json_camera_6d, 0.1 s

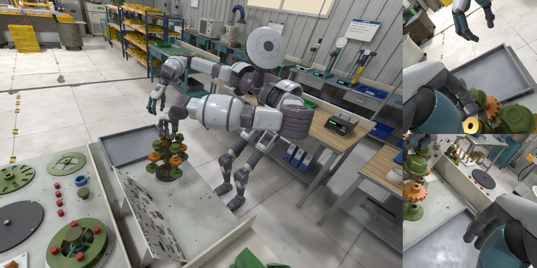R -289 -156 1231, -12 82 57, -57 41 -71, 50, tips 21 23 153, 34 93 154, 9 93 154. L -175 4 993, -11 82 57, 71 46 -52, 31, tips 24 -31 153, 34 -82 154, 9 -81 154. Base. Camera 1643, 12 -81 -57
{"right": {"position": [-0.289, -0.156, 1.231], "rotation": [0.815, 0.408, -0.412, -0.567, 0.411, -0.714], "gripper": 0.050, "thumb": [0.021, 0.023, 0.153], "index": [0.034, 0.093, 0.154], "middle": [0.009, 0.093, 0.154]}, "left": {"position": [-0.175, 0.004, 0.993], "rotation": [0.690, -0.347, 0.635, 0.715, 0.463, -0.524], "gripper": 0.031, "thumb": [0.024, -0.031, 0.153], "index": [0.034, -0.082, 0.154], "middle": [0.009, -0.081, 0.154]}, "base": [0.000, 0.000, 0.000]}

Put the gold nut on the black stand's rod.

{"right": {"position": [-0.289, -0.156, 1.231], "rotation": [0.815, 0.409, -0.411, -0.567, 0.411, -0.714], "gripper": 0.051, "thumb": [0.022, 0.022, 0.153], "index": [0.034, 0.093, 0.154], "middle": [0.009, 0.093, 0.154]}, "left": {"position": [-0.174, 0.005, 0.993], "rotation": [0.441, -0.471, 0.764, 0.889, 0.346, -0.301], "gripper": 0.030, "thumb": [0.024, -0.032, 0.152], "index": [0.034, -0.082, 0.154], "middle": [0.009, -0.081, 0.154]}, "base": [0.000, 0.000, 0.000]}
